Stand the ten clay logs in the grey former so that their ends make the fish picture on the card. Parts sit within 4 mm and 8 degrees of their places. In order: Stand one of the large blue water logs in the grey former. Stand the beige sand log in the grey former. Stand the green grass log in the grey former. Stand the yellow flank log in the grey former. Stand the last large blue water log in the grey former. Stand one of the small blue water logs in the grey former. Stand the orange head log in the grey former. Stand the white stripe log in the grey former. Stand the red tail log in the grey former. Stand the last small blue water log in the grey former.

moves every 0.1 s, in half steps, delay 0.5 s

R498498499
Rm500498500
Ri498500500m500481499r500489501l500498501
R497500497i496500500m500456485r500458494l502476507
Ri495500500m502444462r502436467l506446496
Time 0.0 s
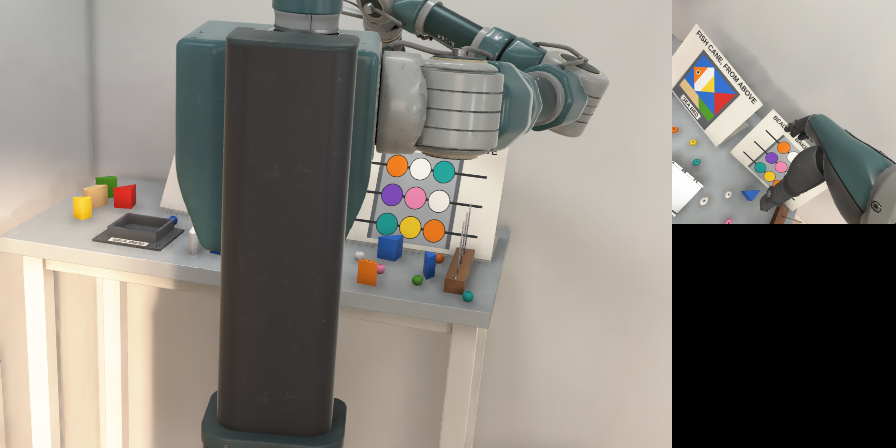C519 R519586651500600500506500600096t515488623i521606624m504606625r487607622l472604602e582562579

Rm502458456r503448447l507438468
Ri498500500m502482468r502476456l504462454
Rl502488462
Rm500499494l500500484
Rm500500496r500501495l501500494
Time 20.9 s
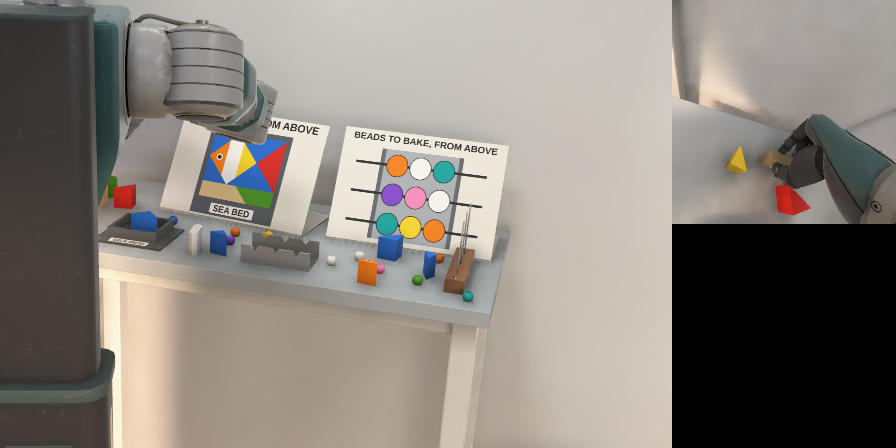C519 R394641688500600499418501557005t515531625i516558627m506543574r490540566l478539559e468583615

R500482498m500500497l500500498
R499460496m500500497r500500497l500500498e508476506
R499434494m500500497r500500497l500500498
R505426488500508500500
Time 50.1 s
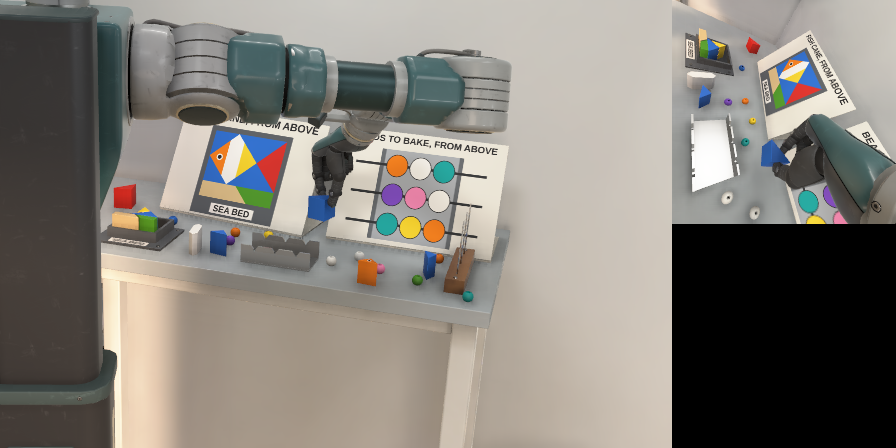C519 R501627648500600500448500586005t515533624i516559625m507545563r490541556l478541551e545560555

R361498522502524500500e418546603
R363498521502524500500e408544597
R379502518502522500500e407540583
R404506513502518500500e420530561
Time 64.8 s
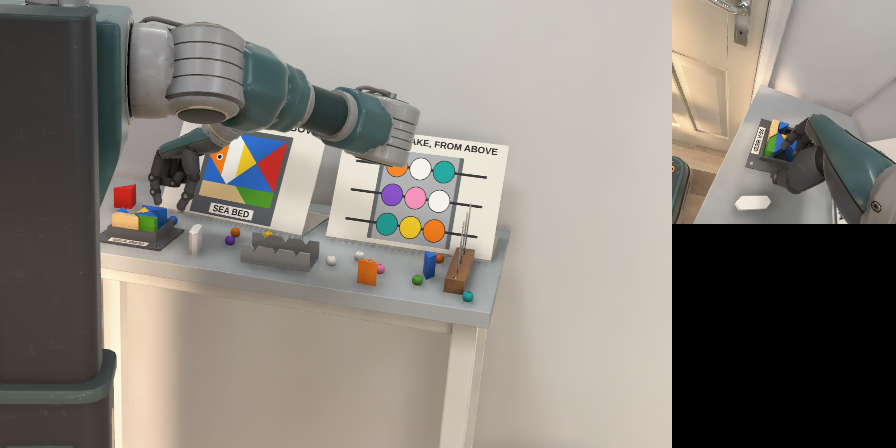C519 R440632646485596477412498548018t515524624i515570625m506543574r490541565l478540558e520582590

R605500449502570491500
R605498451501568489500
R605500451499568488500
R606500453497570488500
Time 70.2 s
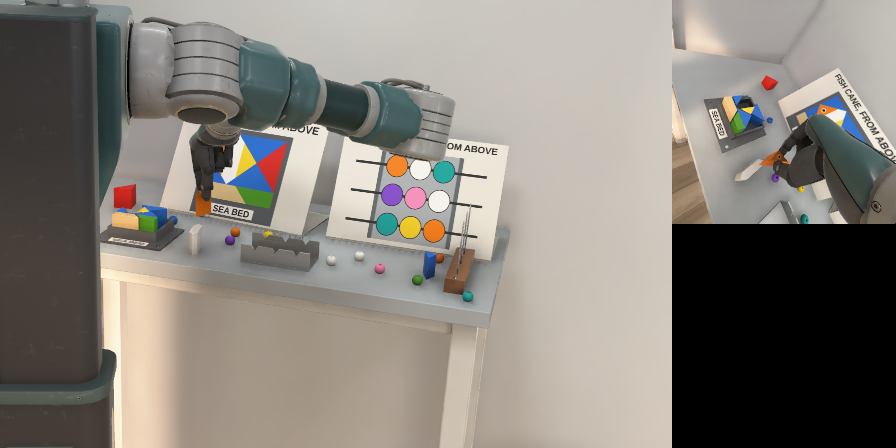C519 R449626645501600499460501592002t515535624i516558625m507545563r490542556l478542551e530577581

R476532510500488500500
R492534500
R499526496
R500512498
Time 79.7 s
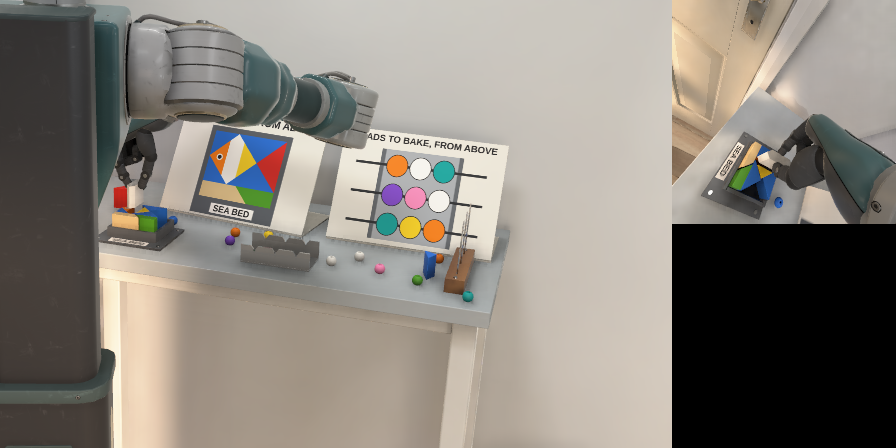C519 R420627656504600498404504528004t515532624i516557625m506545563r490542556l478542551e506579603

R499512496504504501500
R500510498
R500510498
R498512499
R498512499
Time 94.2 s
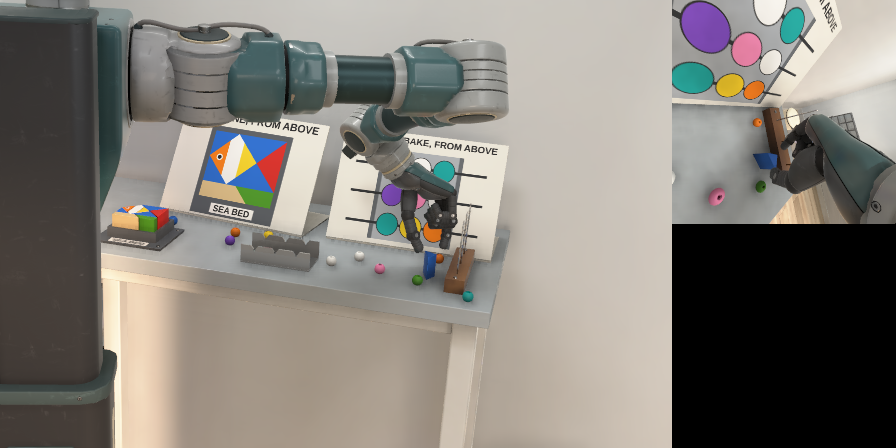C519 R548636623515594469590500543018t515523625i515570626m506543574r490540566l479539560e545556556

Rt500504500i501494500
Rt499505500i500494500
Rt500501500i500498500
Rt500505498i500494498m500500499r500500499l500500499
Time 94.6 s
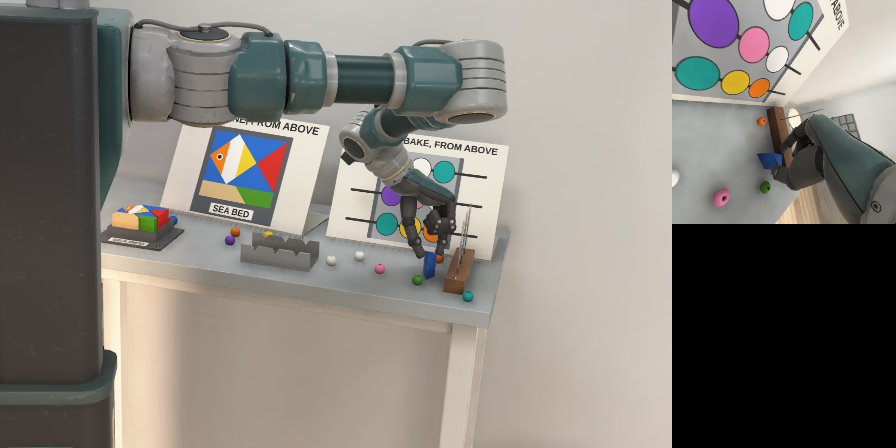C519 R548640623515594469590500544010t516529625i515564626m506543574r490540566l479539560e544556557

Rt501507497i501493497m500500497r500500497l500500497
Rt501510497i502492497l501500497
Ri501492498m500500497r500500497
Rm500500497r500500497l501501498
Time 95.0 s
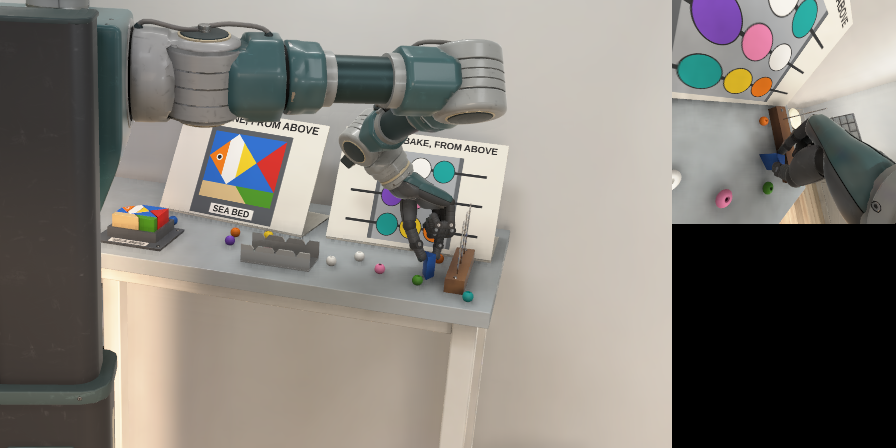C519 R548641623515594469590500544004t515533625i516559626m506543574r490540566l479539560e544556558

R499492496i501491497m500500497l500500498
R499482496i502490497m500500497r500500497l500500498
R496462499502498500500m500500497r500500497l500500498
R488436501502496500500t501510498m500500497l500501498
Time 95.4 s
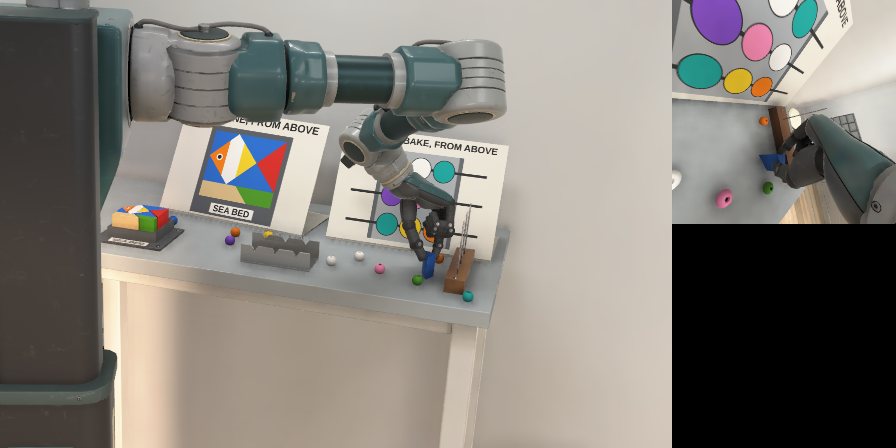C519 R548641623515594469590500544002t515533624i516558626m506543572r490540564l479539557e544556558

R467428506500486498500m500500497r500501498l500501498
R435442514500474498500m500500497l500501498
R405466523500460498500t501511497i501489496m500501498r499501498
R384484531500452500500t501512496i501488496m500501498
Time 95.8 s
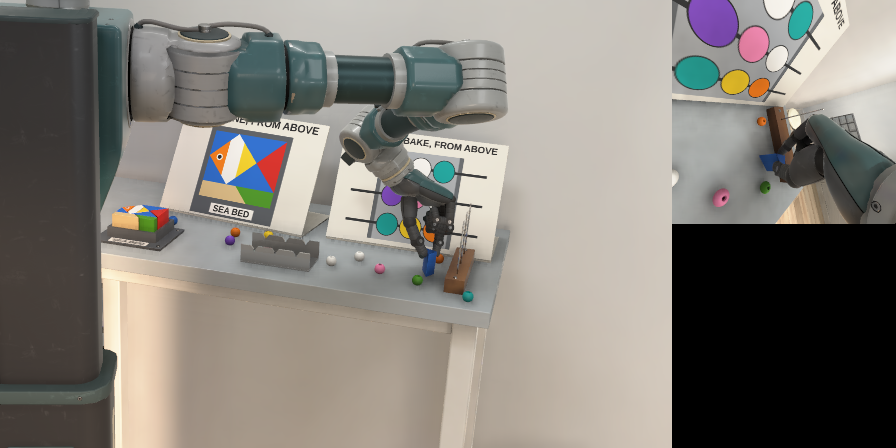C519 R548638623515594469590500544002t515534624i516558626m506544568r490540560l479540555e544556557

R372496534500446500500r499501499l500501499
R368500533500444500500r500501499
R366500533500444500500i502487495e476490562
R366498533500444500500t502512496r500501499e473488566
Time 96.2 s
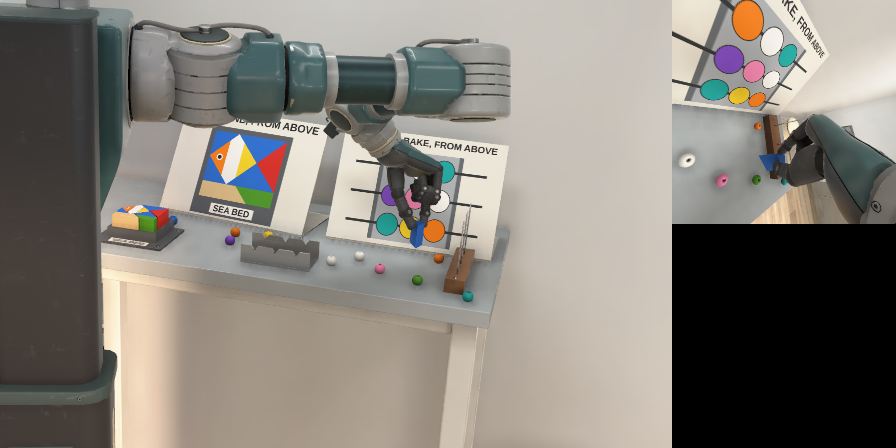C519 R539627626520594472583499555002t515534625i516558626m506544565r491541558l478541552e545556554

R368498533500444500500r500501499e469486567
R367500531500444502500i502488496e465490566
R370500532500444502500e460494565
R370500532500444502500e458492564
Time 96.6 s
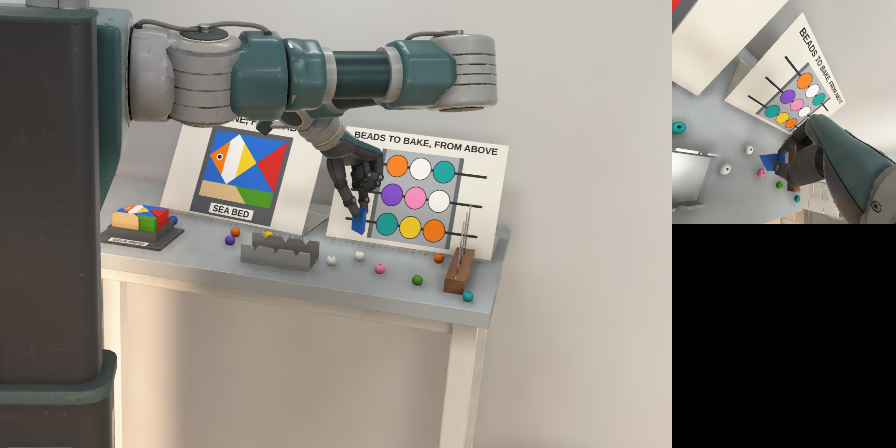C519 R515626633529594481557499582002t515534624i516558626m506545563r490542557l478542551e542555564

R370498532502444501500e452494563
R370496532502444501500e447492562
R370498532500444502500e445496559
R370498534500442502500e442494556
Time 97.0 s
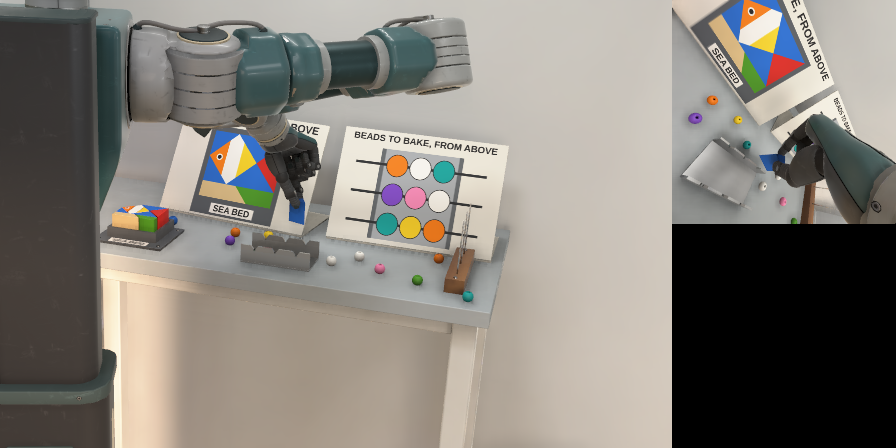C519 R488626641534594493521499598002t515534624i516557626m506545563r490543556l478542551e535552578

R372500532500442502500e439496552
R372498534502444501500
R374498533502446501500
R378498532502446501500e436496541
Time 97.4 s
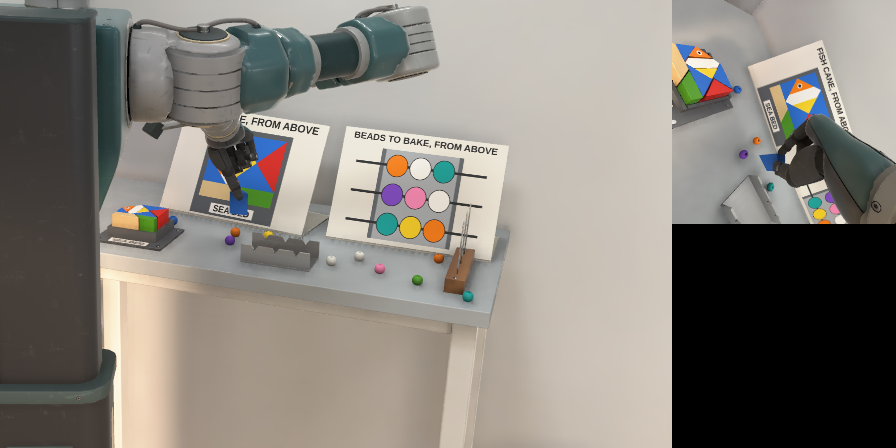C519 R462625648534594507482499598002t515534624i516558626m506545563r490543556l478542551e525551592

R394500528500452502500e439494536
R419508522500464502500e451502527
R450518514500478502500e471510515
R479536505500490502500e487522507
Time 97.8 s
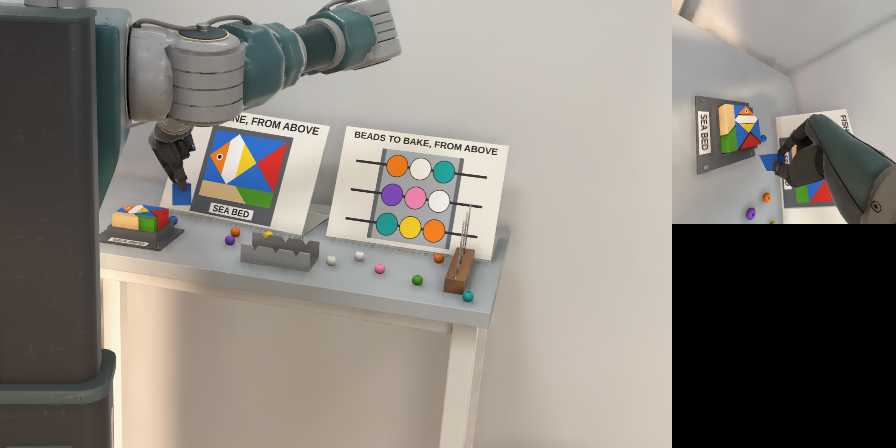C519 R436626655529594520446499584002t515534624i516558626m506545563r490543556l478542551e512549603

R495530503
R500524500
R500514498
hold
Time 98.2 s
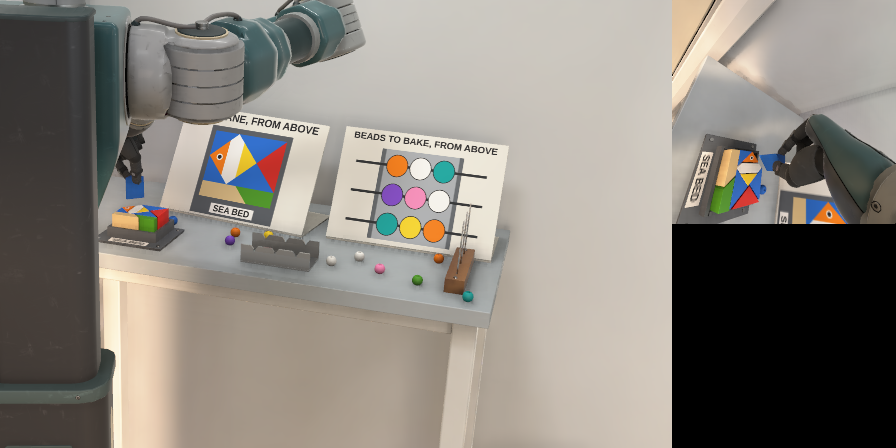C519 R416627661521594527423499564002t515534624i516558626m506545563r490543556l478542551e499548611

hold
hold
R503500495502500501500
R506502490504498501500
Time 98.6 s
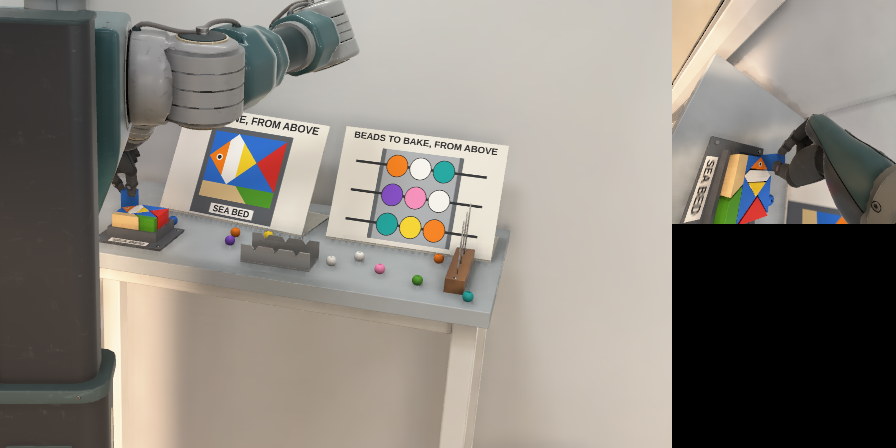C519 R415633662520594528422498562002t515534624i516558626m506545563r490543556l478542551e497552612

R506504490504498501500
R502504493
R499508496
R500510498
R500510498
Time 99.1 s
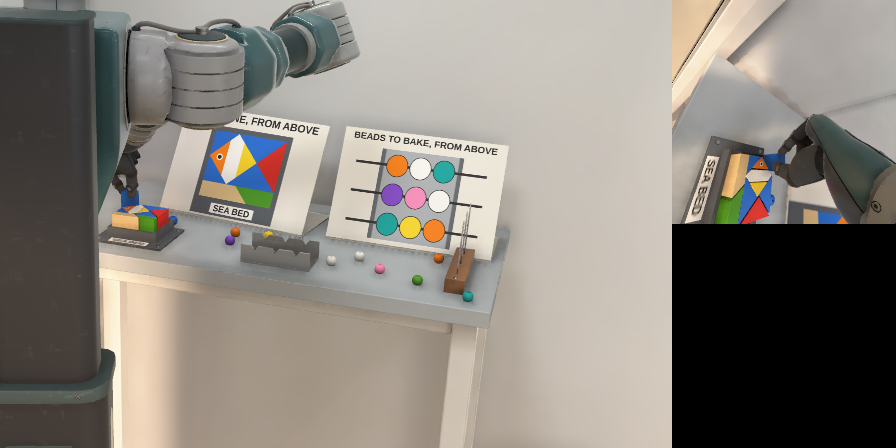C519 R415633662519594529422497562002t515534624i516558626m506545563r490543556l478542551e497553612

R500508498
hold
hold
hold
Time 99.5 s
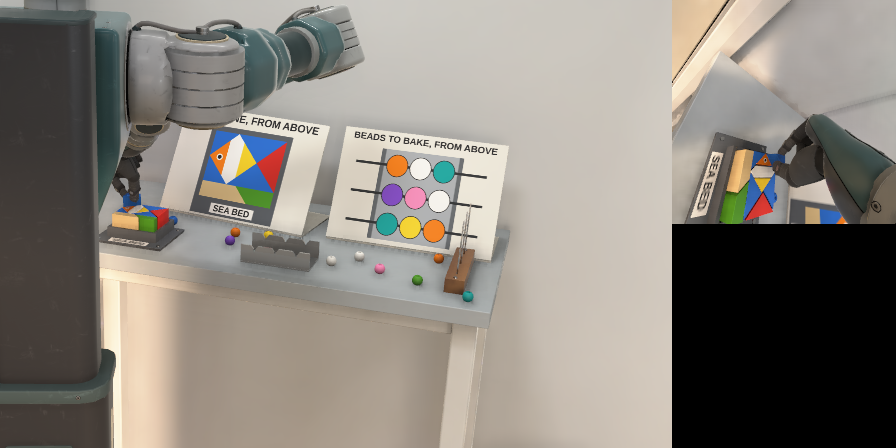C519 R416635661519593530421496561002t515534624i516558626m506545563r490543556l478542551e499555611

hold
R498500499t501506498i501493498
R498502499t501500500i500499500
Rt500499500i500501500
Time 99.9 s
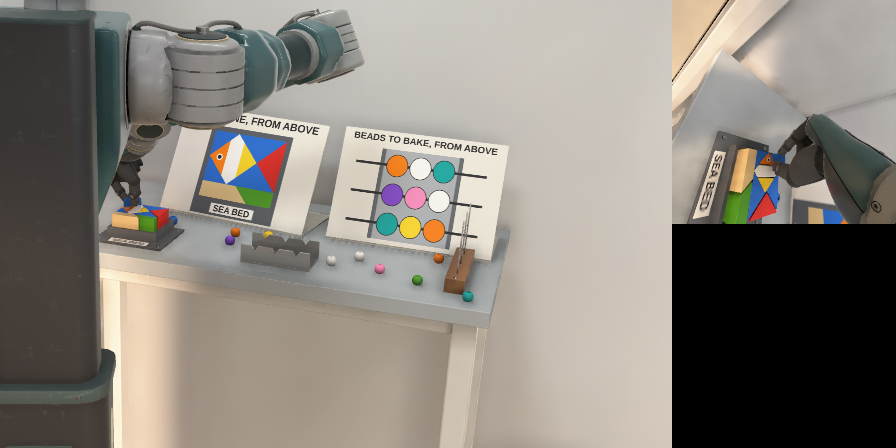C519 R416636661519593530421496561002t515534624i516558626m506545563r490543556l478542551e499556611

R499500496t500498500i500502500
R499498496t500498500
R500496498t501497500i500502499
R500488498t500491500i499509499m500500502r500500503l501498502
R501476498t500487500i499514500m500499507r500499504l500499503
R517446494495500503500t500484500i500517500m500500505r500498507l501498506
R541418490487500507500t500490500i500512500m500500503l500500504
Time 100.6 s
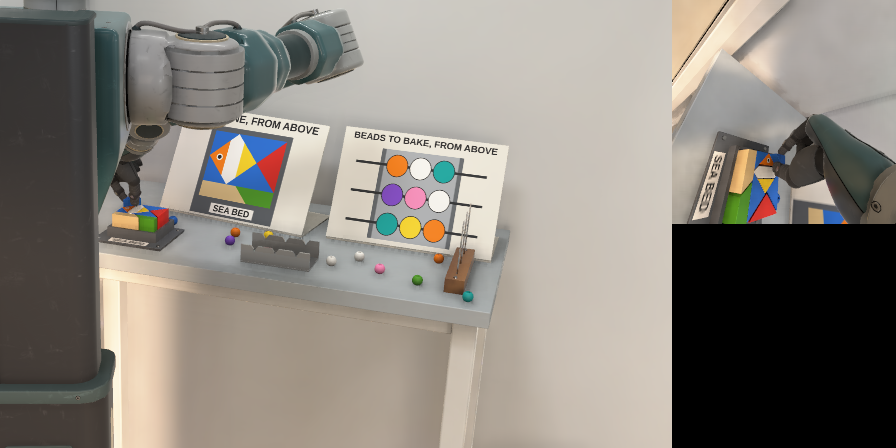C519 R416636661519593530421496561005t515533624i516560626m506545563r490543556l478542551e499556612

R575410486475500514500m500500505r500500504l500500502
R598422480467500518500r500500502l500500502
R602450481466502521500m500499505r500500502e583464428
R590476482470502520500m500500502e567492438
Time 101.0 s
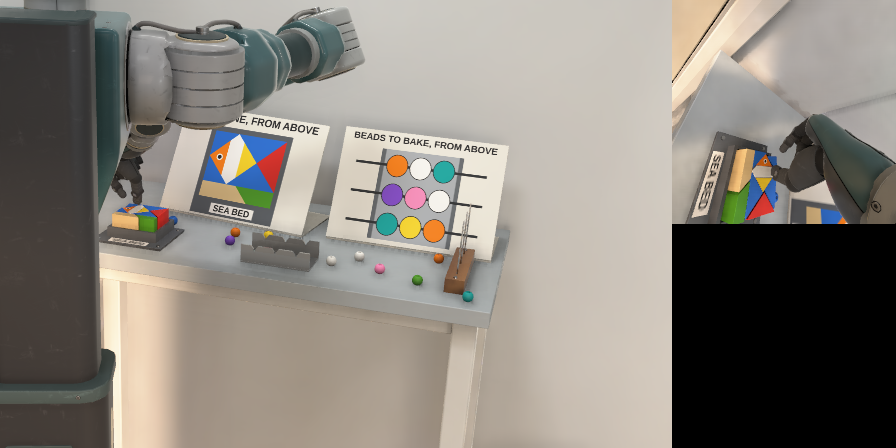C519 R417633661518594530421496561020t515522624i515571626m506544567r490542559l478541553e501553610

R561494487477500514500r500500502l500500501
R531498492487500507500r500499501
R509498496
R501498496498500500500l501499501
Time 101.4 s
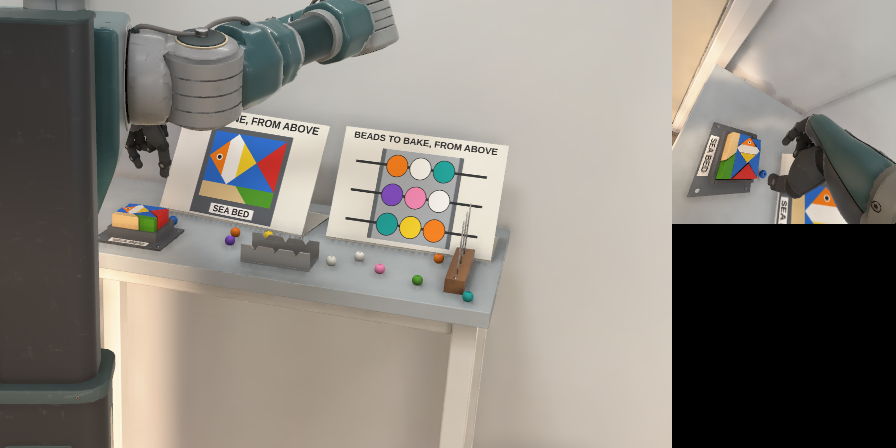C519 R430619658511598516421498562032t515515624i515579625m506544572r490541564l478540557e513543601

hold
hold
hold
hold
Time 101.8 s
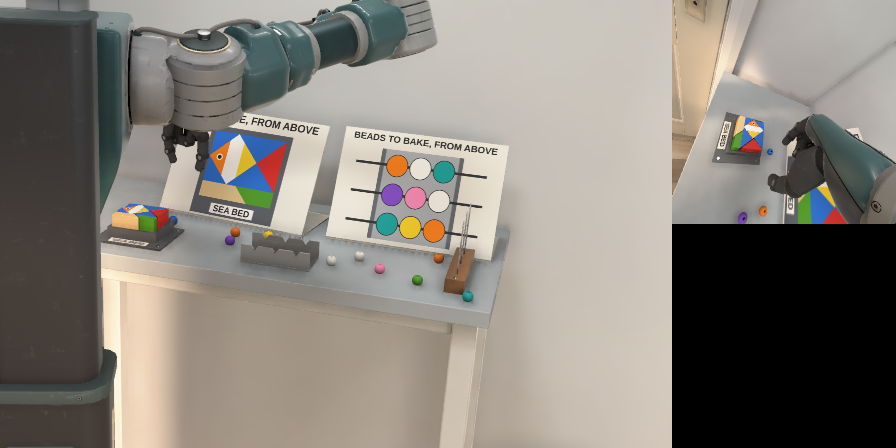C519 R443616655500600500422500562032t515514624i515580625m506544574r490541566l478540559e523543592

R491500498
R480500501
R450500506
R420502511
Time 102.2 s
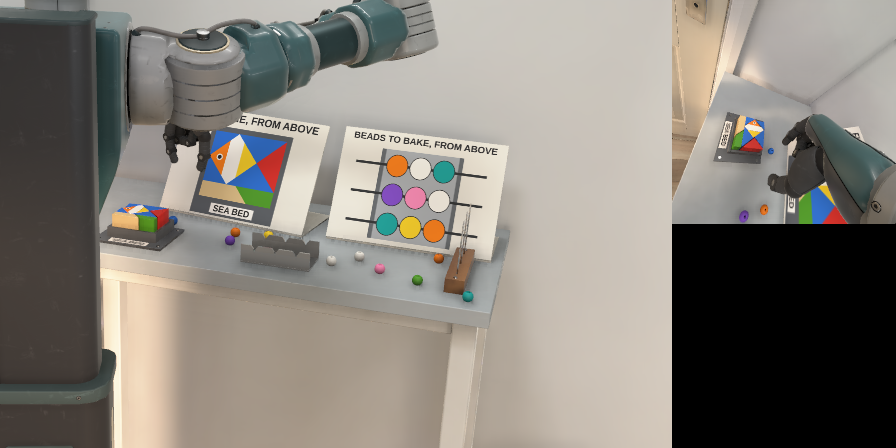C519 R443616654500600499422500562032t515514624i515580625m506544574r490540566l479539559e524543592

R393514516500502498500e421488565
R383528517e408492568
R392548514
R414564511
R448570507
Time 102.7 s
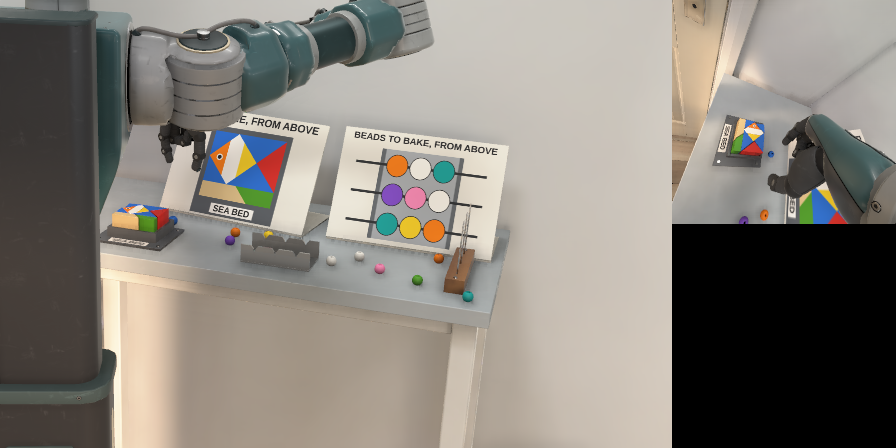C519 R439616655500600499422500562032t515514624i515580625m506544574r490540566l479539559e521543595

R476562502
R495542497
R499524496502500501500
hold
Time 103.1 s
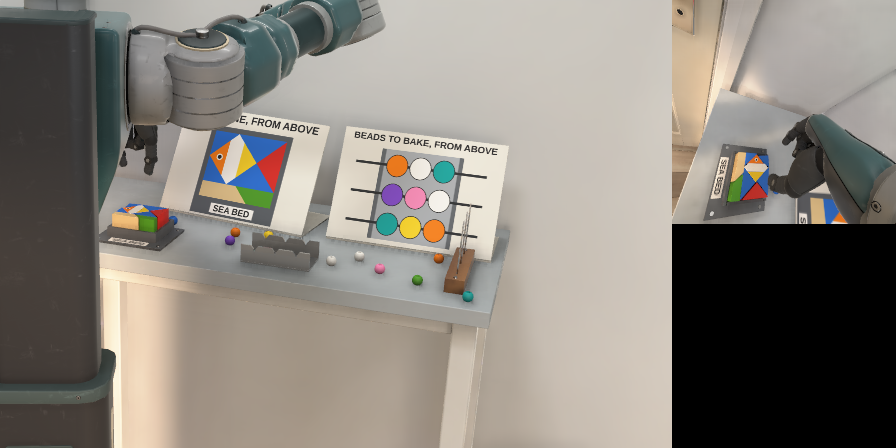C519 R418621659501600499422502563032t515515624i515580625m506544574r490540566l479539559e503542608

hold
R498498499
hold
hold
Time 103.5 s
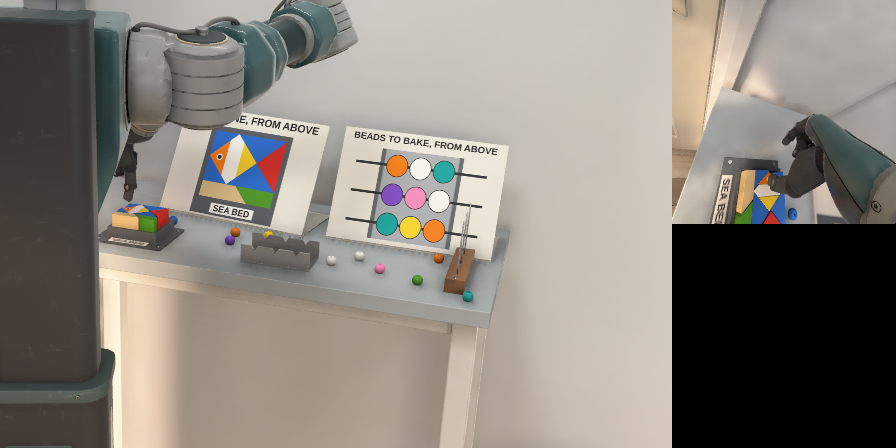C519 R411634660501600499422502563032t515515624i515580625m506544574r490540566l479539559e496549612

R501498498505506505500
R503498497511512510500
R505498495517516518500
R507496494522518523500
R509496494525518525500
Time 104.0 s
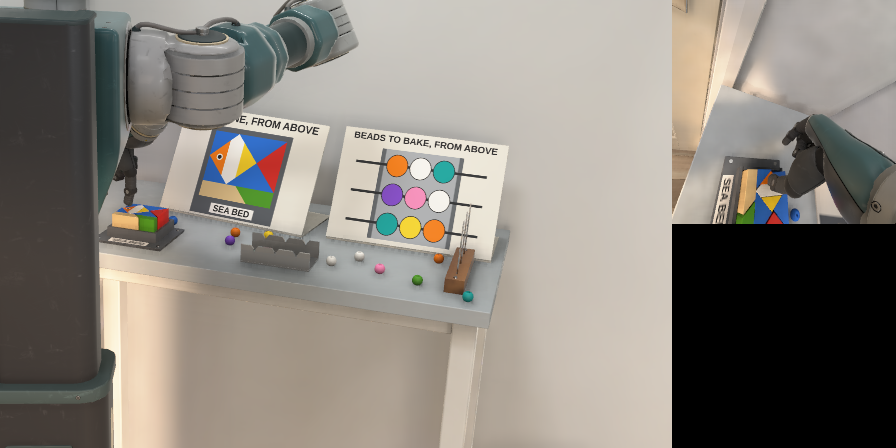C519 R411635660500600500422500563032t515515624i515580625m506544574r490540566l479539559e496550612

R507496494527518524500
R505496495523516519500
R503498495518514514500
R501498496510508508500
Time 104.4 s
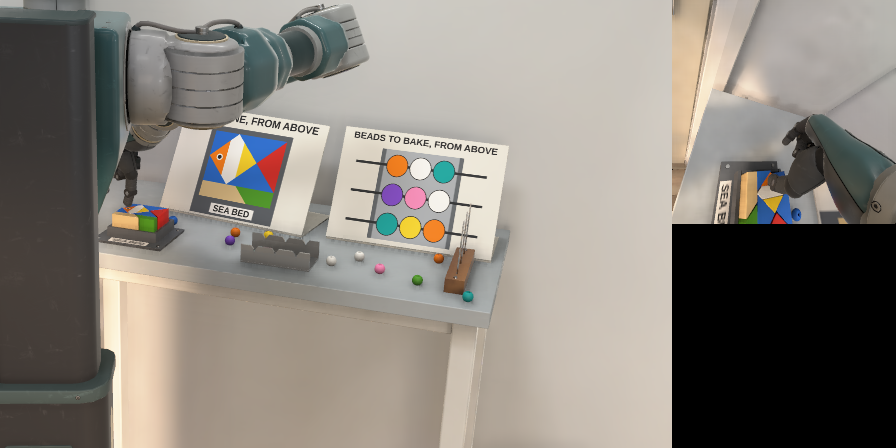C519 R411634660492599508428488569032t515515624i515580625m506544574r490540566l479539559e501554610

hold
R498498499
hold
hold
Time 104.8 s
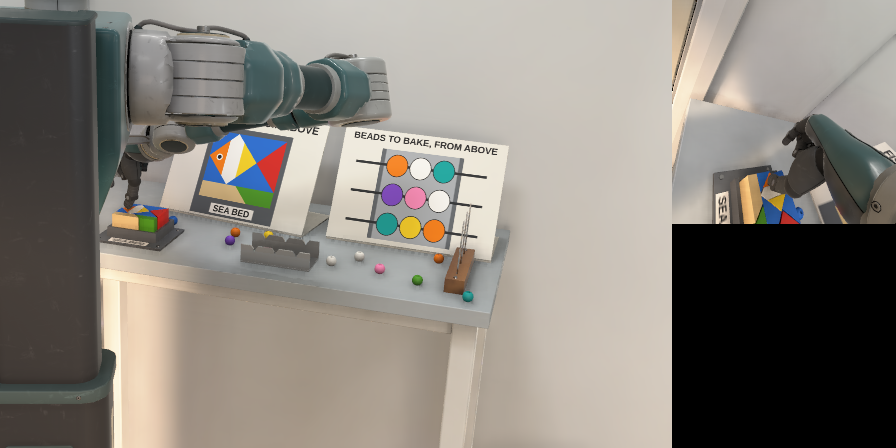C519 R413633660479594526440467573032t515515624i515580625m506544574r490540566l479539559e511571603

R500504498
R500508498
Re499496502
R498506499t500499500
R497504503t500498500
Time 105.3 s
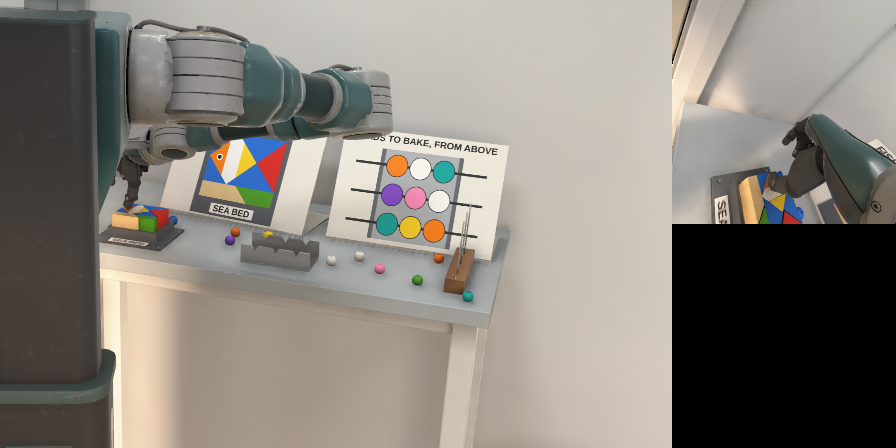C519 R413633660478593529443463573032t515515624i515580625m506544574r490540566l479539559e512575601

hold
R499504502t500497500
R499504502
R499504502
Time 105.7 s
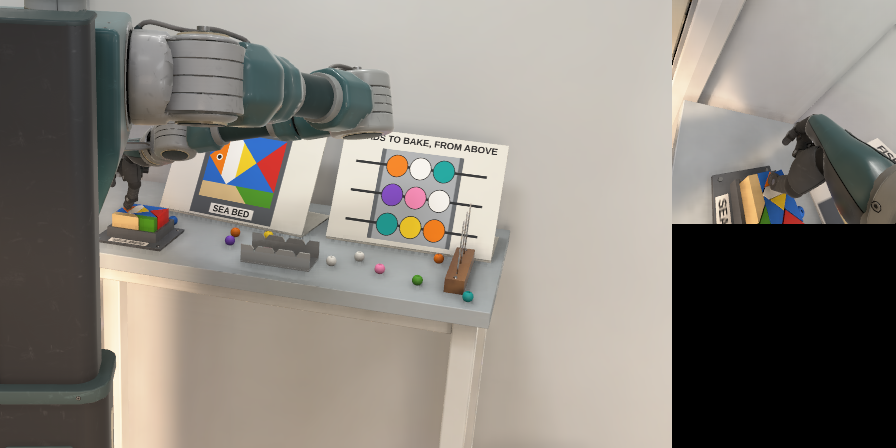C519 R413634660478593529443463573031t515516624i515580625m506544574r490540566l479539559e512575601

R499504502t499497501
R498502500
R498500499t498498501
R500494498t498498500
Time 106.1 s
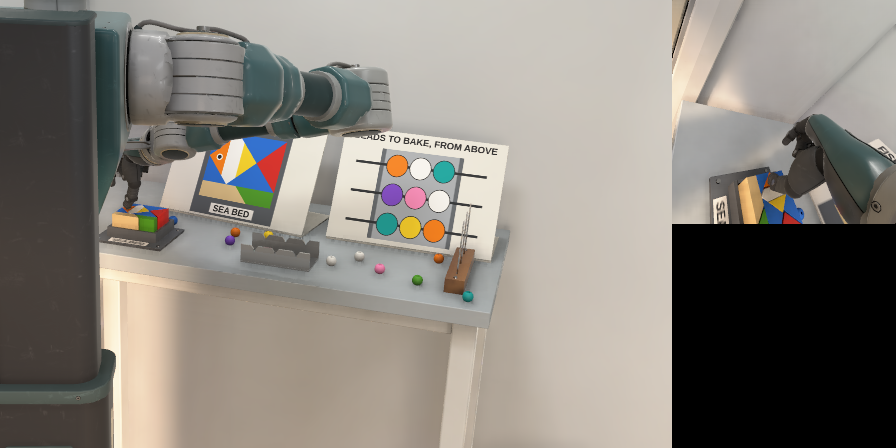C519 R413634661478593529443463573032t516515624i515580625m506544574r490540566l479539559e512574601

R500486498
R500482498t499499500
R497482497t501501500
R497488497t501502500
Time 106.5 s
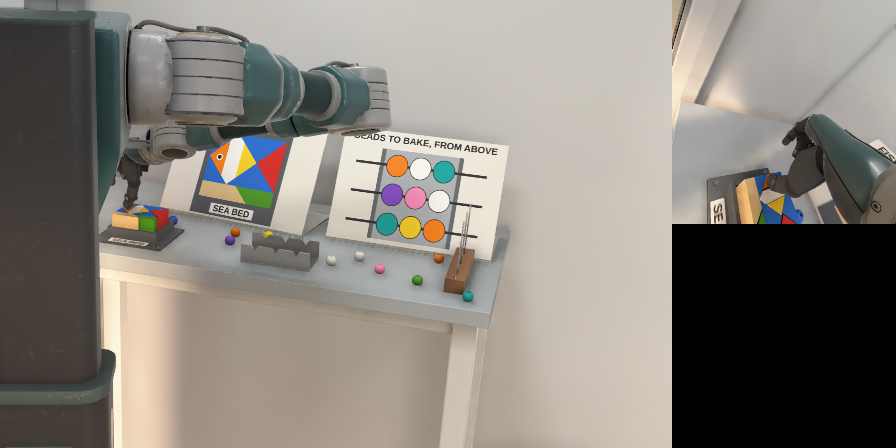C519 R413633662478593529443464573033t516514625i515580625m506544574r490540566l479539559e511574602

hold
hold
hold
R503490497498500499500
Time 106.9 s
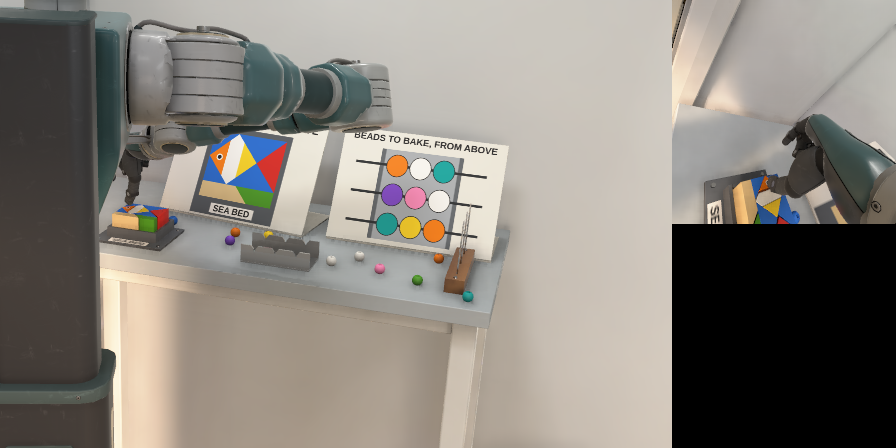C519 R413631662478593529443463573034t514512625i515580625m506544574r490540566l479539559e512573602

R511478495495500497500
R533452492490500492500
R554436487482502486500e526400489
R576434483474502480500
R586450481470502477500
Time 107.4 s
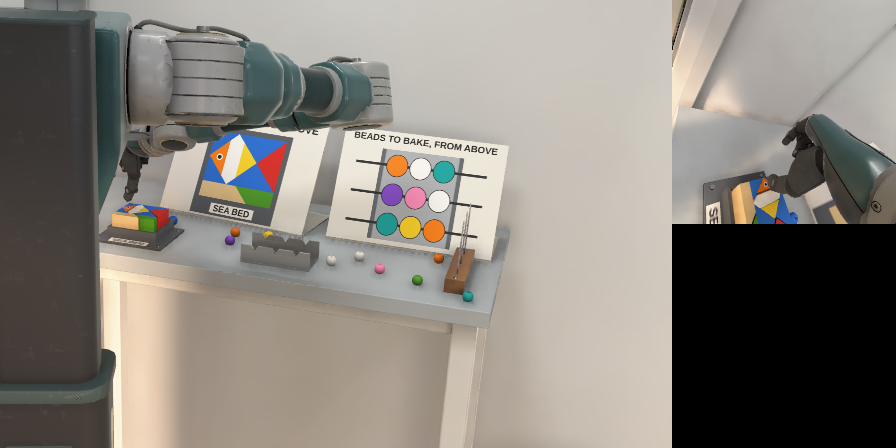C519 R413630662478593529443463573033t515514625i515580625m506544574r490540566l479539559e512572602

R582476480470500477500
R568488483475500481500
R545498489482500486500
R523500494
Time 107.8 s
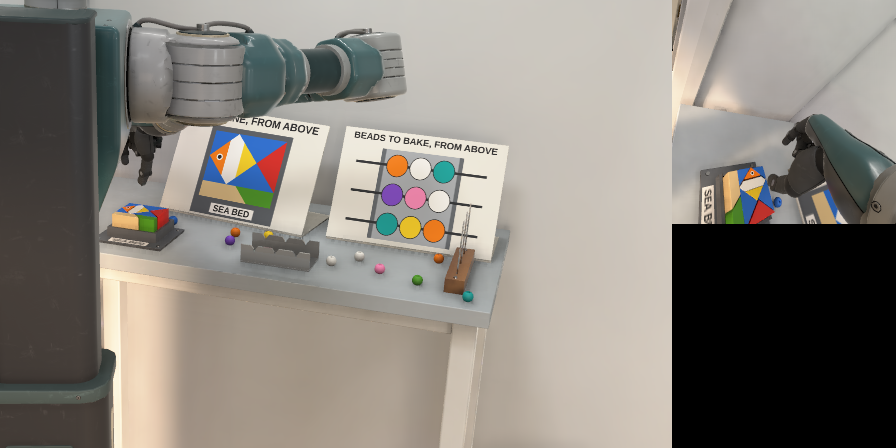C519 R421620660484597521441474577033t515514625i515580625m506544574r490540566l479539559e516561601

R507500496497500497500
hold
hold
hold
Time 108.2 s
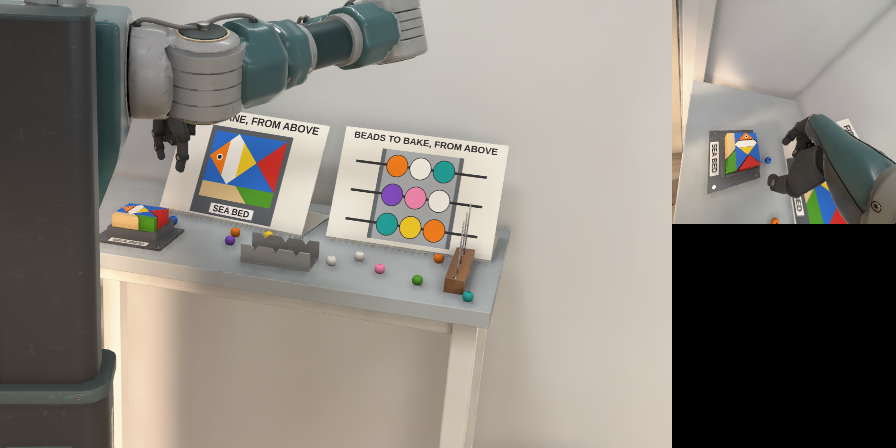C519 R437616656498600502440497580033t515514625i515580625m506544574r490540566l479539559e521546596

hold
hold
hold
hold
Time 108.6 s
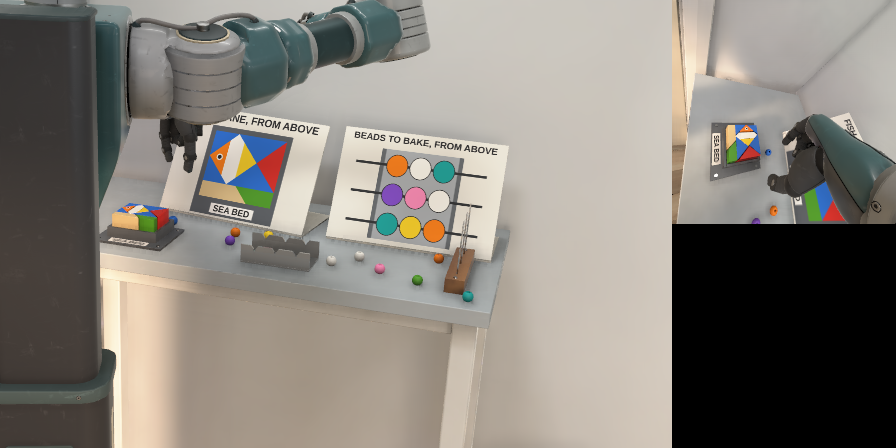C519 R439616655500600500440500580033t515514625i515580625m506544574r490540566l479539559e522545595

hold
hold
hold
hold
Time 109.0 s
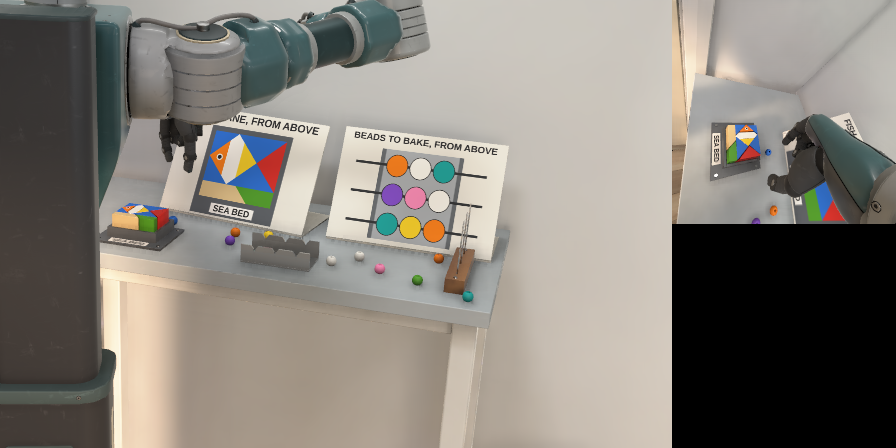C519 R439616655500600500440500580033t515514625i515580625m506544574r490540566l479539559e522544595

hold
hold
hold
hold
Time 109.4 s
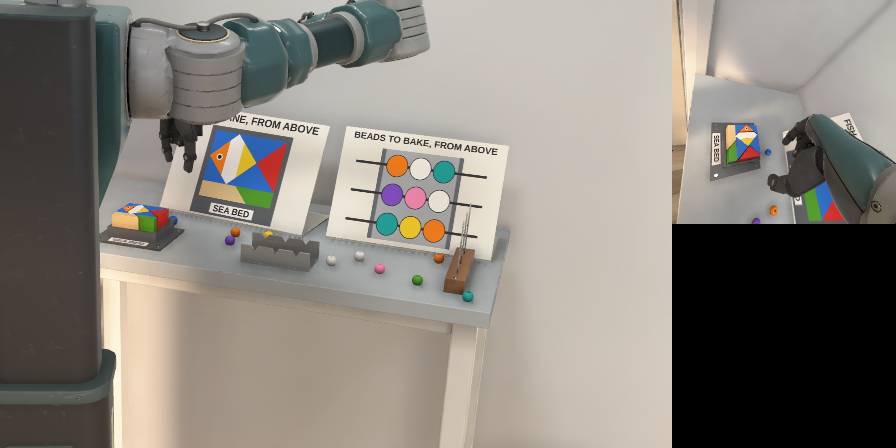C519 R439616655500600500440500580033t515514625i515580625m506544574r490540566l479539559e522544595

done
